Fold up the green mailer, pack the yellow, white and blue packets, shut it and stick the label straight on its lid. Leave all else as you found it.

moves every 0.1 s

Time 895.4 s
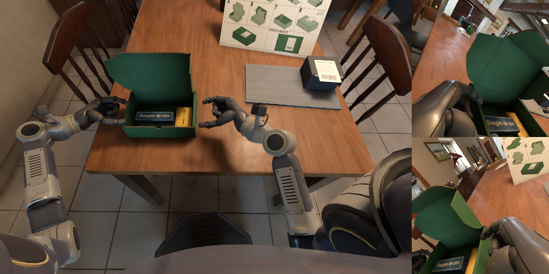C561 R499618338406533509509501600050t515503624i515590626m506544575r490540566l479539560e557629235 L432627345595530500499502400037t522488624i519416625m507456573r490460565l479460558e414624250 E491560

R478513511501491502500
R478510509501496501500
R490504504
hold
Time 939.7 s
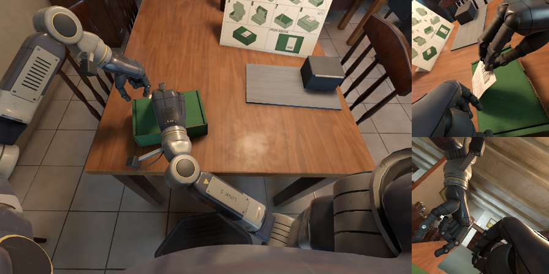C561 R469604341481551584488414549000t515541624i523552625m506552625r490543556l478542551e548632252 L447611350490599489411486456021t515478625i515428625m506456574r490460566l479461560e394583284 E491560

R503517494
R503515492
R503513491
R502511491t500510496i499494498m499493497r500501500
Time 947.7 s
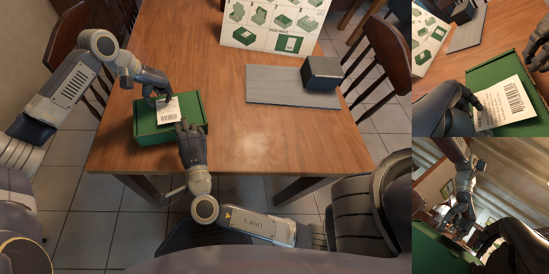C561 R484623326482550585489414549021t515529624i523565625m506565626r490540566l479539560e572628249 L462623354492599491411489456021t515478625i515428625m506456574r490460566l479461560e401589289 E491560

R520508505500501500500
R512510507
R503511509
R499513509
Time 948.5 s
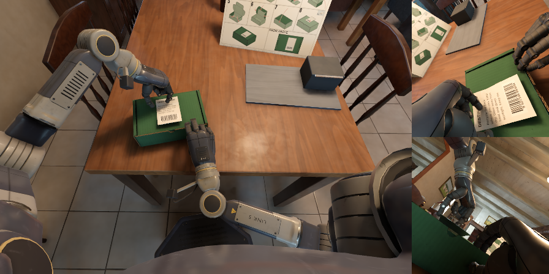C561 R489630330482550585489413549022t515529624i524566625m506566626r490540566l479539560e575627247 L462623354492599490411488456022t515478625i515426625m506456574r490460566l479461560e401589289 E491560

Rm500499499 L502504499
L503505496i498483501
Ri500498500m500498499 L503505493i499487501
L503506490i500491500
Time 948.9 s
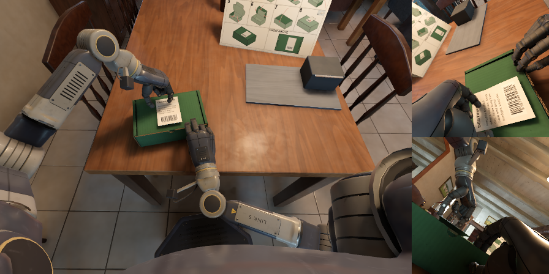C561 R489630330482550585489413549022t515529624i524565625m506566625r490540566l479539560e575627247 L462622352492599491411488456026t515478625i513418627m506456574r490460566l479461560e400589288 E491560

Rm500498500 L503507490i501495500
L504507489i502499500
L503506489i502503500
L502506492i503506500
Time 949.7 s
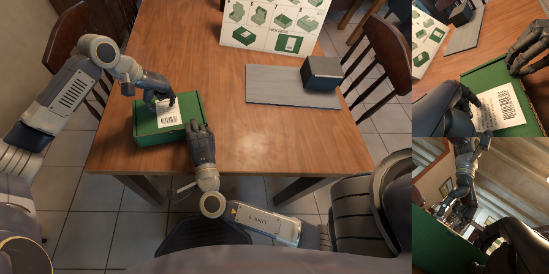C561 R489630330482550585489413549021t515529624i524565626m506565626r490540566l479539560e575627247 L464623348492599491411489456026t515478625i514419626m506456574r490460566l479461560e399591286 E491560

Li503513499
L499505495i502512499
Ri500498499 L500504490
L502504484e495502494
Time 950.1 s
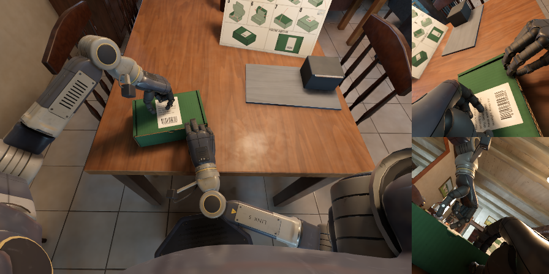C561 R489630330482550585489413549021t515529624i524565625m506565626r490540566l479539560e575627247 L464623347491599490411488456019t515478625i516433625m506456574r490460566l479461560e399591285 E491560

L503503481
R500502500 L503503481i500498500
L503503481i499496501
L505502481i499494501
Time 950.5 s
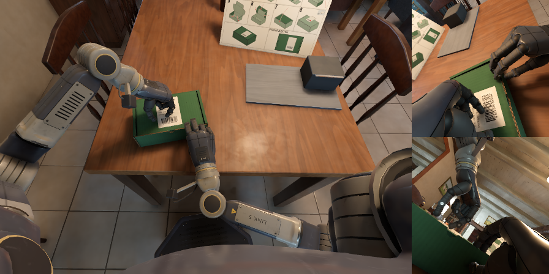C561 R489629330482550585489413549021t515529624i524565625m506565625r490540566l479539560e575627247 L465624339491599490411487456018t515478625i516435624m506456574r490460566l479461560e397593281 E491560

L507502481i499493501
Rm500498499 L510503484i499493501
Ri500499500 L515503493i499493501
L517502504i499492502
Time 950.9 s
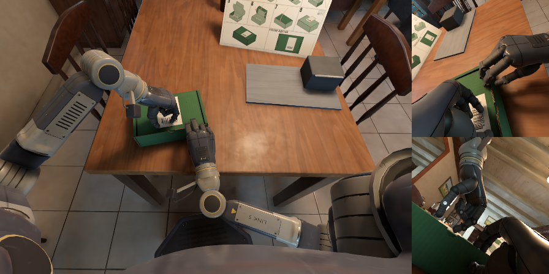C561 R489630330483550585489413549021t515529624i524565625m506565625r490540566l479539560e575627247 L469624334491599490411487456019t515478625i516433624m506456574r490460566l479461560e397595280 E491560

L510502514i499491502
L502502520i499490502e506491513
Rm499497499 L497502523i498489501
Ri499498500 L495502524i498489501
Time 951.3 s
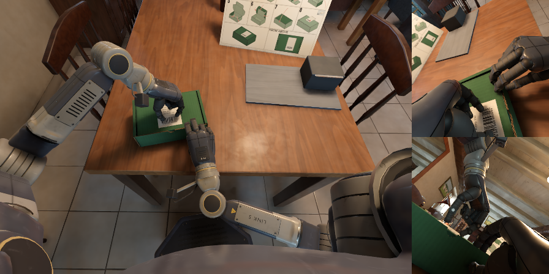C561 R489630330482550585489413549021t515529624i524565625m506565625r490540566l479539560e575627247 L472623342491599489411487456020t515478625i516431625m506456574r490460566l479461560e400592286 E491560

L494503524i498490501
L494503524
L494503524
L492504522i497492500
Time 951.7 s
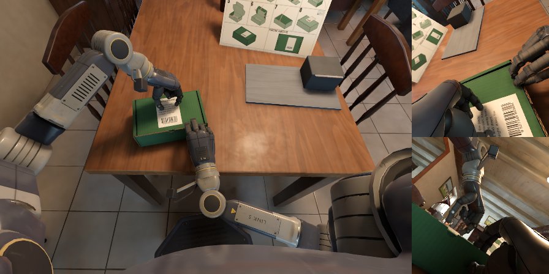C561 R489630330482550585489413549021t515529624i523565626m506565625r490540566l479539560e575627247 L470623352491599489411487457021t515478625i516428626m506456574r490460566l479461560e404589291 E491560

L486504516
Rm501497500 L479504509
L475505502i498496501e490498493
Ri500498499 L475505495i498500501
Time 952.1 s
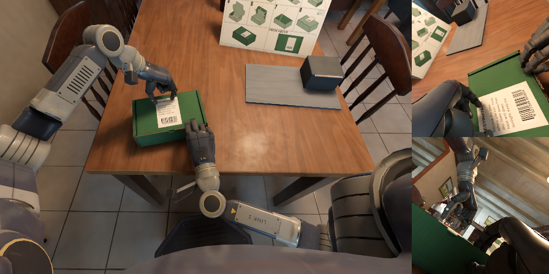C561 R488630330482550585489413549021t515529624i523565626m507565626r490540566l479539560e575627247 L463622356492599490411488457026t515478625i514418626m506456574r490460566l479461560e402588291 E491560

Rm500497499 L479506488i499505500
L484507483i500510500
L493507478i502513499
Ri500498500 L500507475i502515499
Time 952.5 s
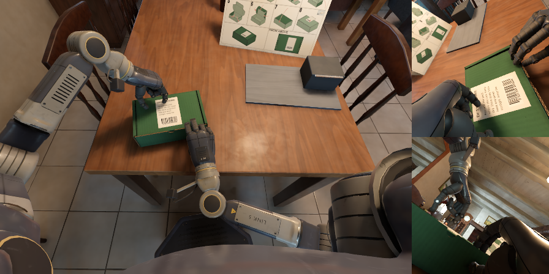C561 R489630330482550585489413549021t515529624i524565625m507565625r490540566l479539560e575627247 L457623350492599491411489456026t515478625i513419626m506456574r490460566l479461560e397590284 E491560

L503506474i502514499
L503505474i502509499e493505488
L504504474
Rm499497499 L505504474
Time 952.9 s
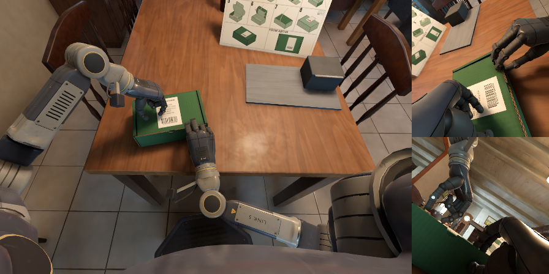C561 R489630330482550585489413549021t515529624i524564625m507565625r490540566l479539560e575627247 L459623340491599490411488456018t515478625i515434624m506456574r490460566l479461560e394593278 E491560

L505503475i500499501
L504502478i500497501
L502502487i500495502
Rm500497499 Li500495501
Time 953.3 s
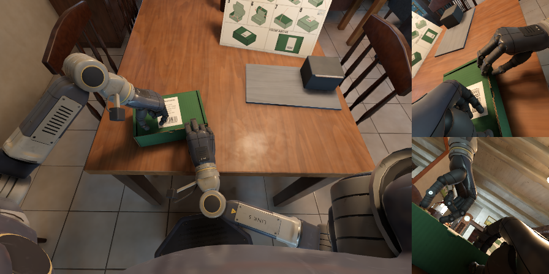C561 R489630330482550585489413549021t515529624i524564625m506565625r490540566l479539560e575627247 L461624332491599490411487456018t515478625i516434624m506456574r490460566l479461560e393596274 E491560

Li499494501
Li499493501
L501503497i499493501
L500505497i499492502
Ri500499499 L502507498i500491502
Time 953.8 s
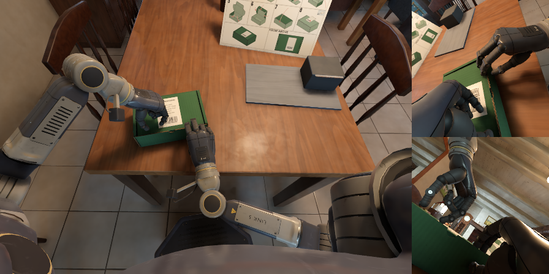C561 R489630330482550585489413549021t515529624i524564625m506565625r490540566l479539560e575627247 L460624332491599490411487456019t515478625i515432625m506456574r490460566l479461560e393596274 E491560

L509507500
L515507501i500489502
Ri500499500m501497499 L519506501i499485502
L520506502499500501500i498481502
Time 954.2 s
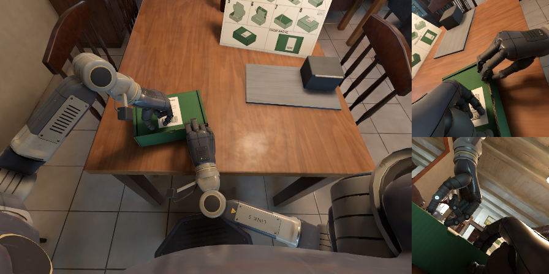C561 R489630330483550585489413549021t515529624i524565625m506565625r490540566l479539560e575627247 L464624333491599490411487456016t515478625i516437624m506456574r490460566l479461560e396596277 E491560

L519506503i498480502e507497512
L515505505i498477502
L508505510i497477502
L501505514i497476502
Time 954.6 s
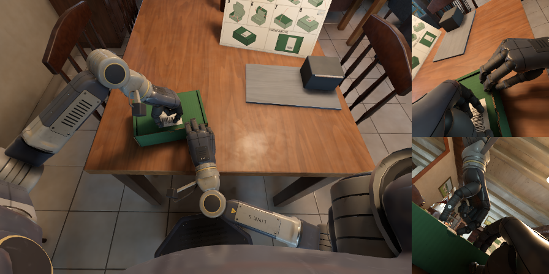C561 R489630330483550585489413549021t515529624i524565625m507565625r490540566l479539560e575627247 L471624335491599489411487456019t515478625i517433624m506456574r490460566l479461560e398594283 E491560

Rm499497499 L495505515i497477502
Ri499498500 L491506512i496478501
L486507506
L481508502
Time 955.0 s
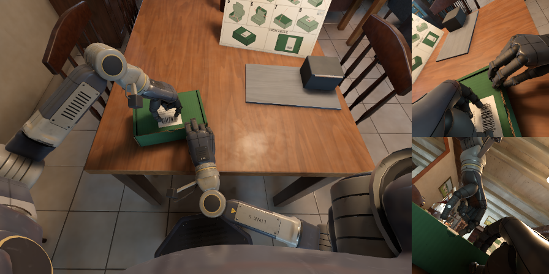C561 R489630330482550585489413549021t515529624i523565626m506565625r490540566l479539560e575627248 L468623340492599490411488457025t515478625i516420626m506456574r490460566l479461560e398594283 E491560

Rm500496499 L479509500i496490500
L479509501i496498500
L481509503i496507500
L483508507i496516501
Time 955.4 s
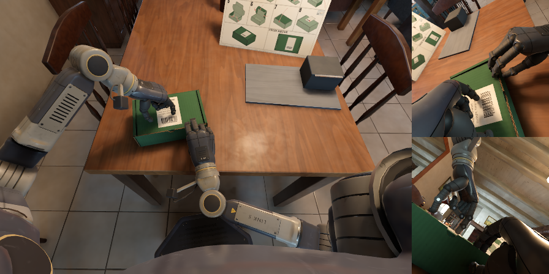C561 R488630330482550585489413549021t515529624i523565626m506565625r490540566l479539560e575627248 L462623339493599491410490457033t515478625i515404625m506456574r490460566l479461560e395595279 E491560

Ri500497499 L486507512i497522501
L491507515i499524500
L498508514i501523499e504491512
Rm499496499 L504508511i502519498
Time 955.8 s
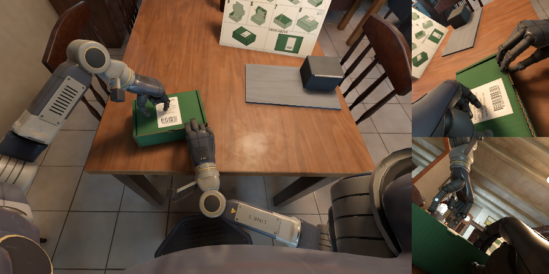C561 R488630330482550585489413549021t515529624i524565625m506565625r490540566l479539560e575627247 L460623344493599491410490457025t515478625i513421626m506456574r490460566l479461560e396593282 E491560

L508507508i501514498
L512506506
L514505505i499502500
Rm500497499 L514503504i498495501
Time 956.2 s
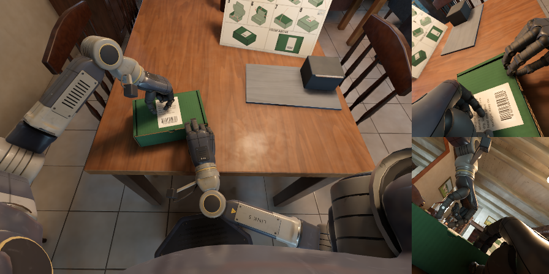C561 R489630330482550585489413549020t515529624i524564625m506564625r490540566l479539560e575627247 L465624348491599489411487456013t515478625i516443622m506456574r490460566l479461560e400591286 E491560

Ri500498500 L509501501i498489503
L504501500i497485503
L501502499i497483503
Li497482503
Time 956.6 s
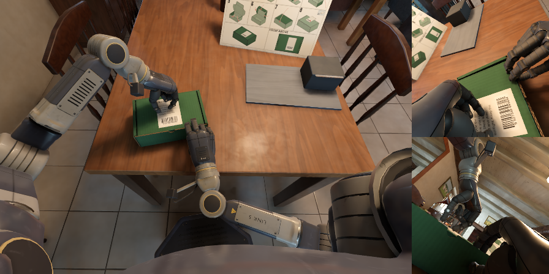C561 R489630330482550585489413549021t515529624i524564626m506565625r490540566l479539560e575627247 L468624348490599489411487456016t515478625i516439623m506456575r490460566l479461560e401591288 E491560

Rm501497499 Li497481503
R501501498t500495500i500503500m501502499 L500501500t500502500i498478503
R503494493t500487500i500514499m501512499 L500492500t500511500i498467501
R508484489500501500500i500515499m500514499 L497481499t500513500i499464499
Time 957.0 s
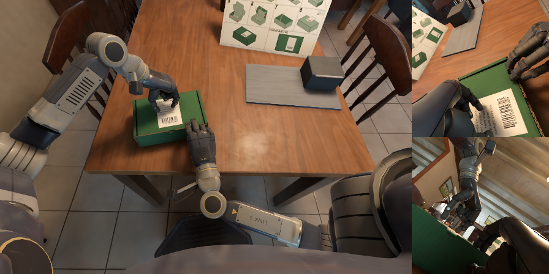C561 R489629329482550585489414549030t515524625i524569625m507568625r490540566l479539560e576626247 L467622348490599489411487456029t515481625i514419626m506456575r490460566l479461560e401590288 E491560

R520471491i500511500m500511500 L488468496i500482498e491483502
R530464497500501500500i500503501m499504501 L478461493i501505500e485480498
R534466509498504500500i500499500 L469465492i501513502e484484493
R534470521497506500500i500498500m500499501 L463473491i501511501e483489488
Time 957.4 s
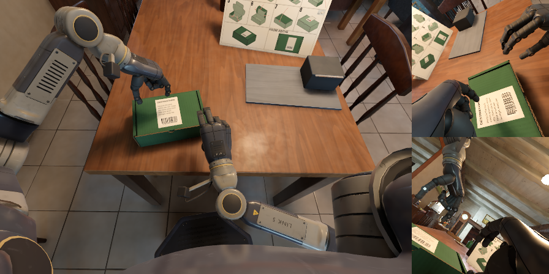C561 R501615328485551584491414551048t515516624i524579626m506579625r490540566l479539560e584622243 L458608346490599490411486456044t515491625i515409625m506456575r490460566l479461560e395583287 E491560

R535472526497507499500m500499500 L458480491e482492484
R535473526497508499500 L456483491i500502500e483494483
R535473526497508500500 L456483490e484494483
R531475523497507500500 L461485490e486493485
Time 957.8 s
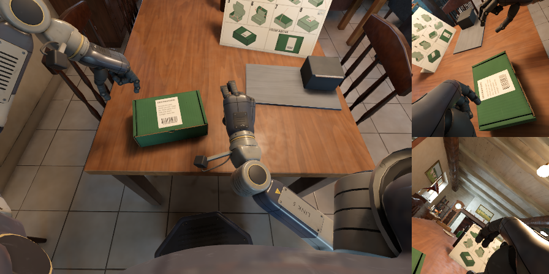C561 R517603340495556583496417556047t515516624i524578625m506578625r490540566l479539560e581623239 L439599343490599490411487456042t515492625i515414625m506456575r490460566l479461560e388580279 E491560

R518485512 L477491494
R506495503
hold
hold
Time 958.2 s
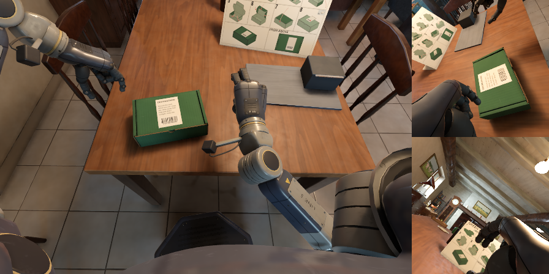C561 R522599343498557582498418557047t515516624i524578625m506578625r490540566l479539560e578625239 L433597341490599489411487456041t515492625i515414625m506456575r490460566l479461560e386579277 E491560

hold
hold
R500500498
R500500497
hold
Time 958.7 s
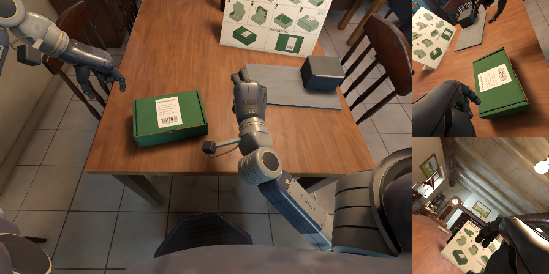C561 R521599343498557582498418557047t515516624i524578625m506578625r490540566l479539560e578624239 L433597341490599489411486456041t515492625i515414625m506456575r490460566l479461560e386579277 E491560

hold
hold
hold
hold
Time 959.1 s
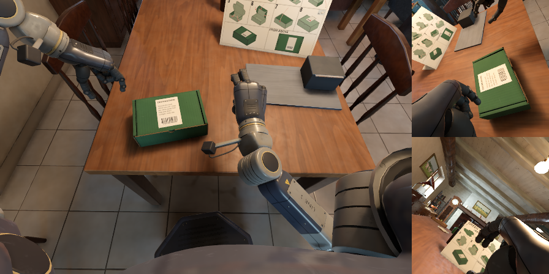C561 R521599343498557582498418557047t515516624i524578625m506578625r490540566l479539560e578624239 L433597341490599489411486456041t515492625i515414625m506456575r490460566l479461560e386579277 E491560

hold
hold
hold
hold
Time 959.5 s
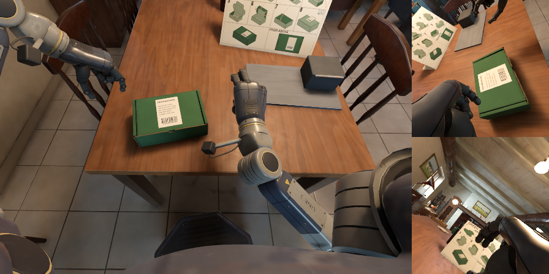C561 R521599343498557582498418557047t515516624i524578625m506578625r490540566l479539560e578624239 L433597341490599489411486456041t515492625i515414625m506456575r490460566l479461560e386579277 E491560

done
